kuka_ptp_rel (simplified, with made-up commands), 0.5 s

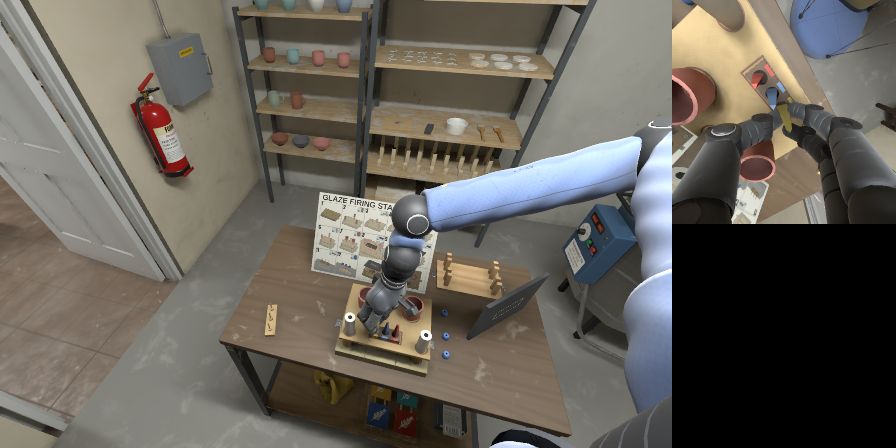R joints 86 55 -114 130 -63 -16 47, 511 -236 152, 0 14 -99, -39 91 13, 1, tips 0 -12 176, 15 14 178, -15 9 177. Torso joints 905. Base. Camera 137 -29 906, 71 -18 -68, -25 -97 0

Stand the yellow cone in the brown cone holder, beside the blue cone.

PTP_REL {A1 -0.87, A2 -0.16, A3 -0.13, A4 -0.59, A5 0.57, A6 -0.63, A7 -0.63}
GRIP(0.0)
